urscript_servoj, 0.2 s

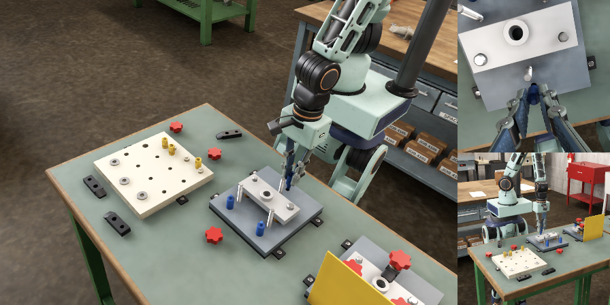R joints -51 22 -36 139 31 25 -11, 324 95 937, 0 0 -100, -1 -100 0, 17. Torso joints 424. Base. Camera 907 434 1543, -55 -53 -65, -73 68 7
servoj([-0.8863, 0.3894, -0.6232, 2.4338, 0.5382, 0.4440, -0.1853])
rq_move(224)
set_torso([0.424])
set_base([0.000, 0.000, 0.0000])

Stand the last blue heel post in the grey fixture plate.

servoj([-0.8731, 0.4130, -0.6112, 2.4348, 0.5872, 0.4275, -0.2320])
rq_move(255)
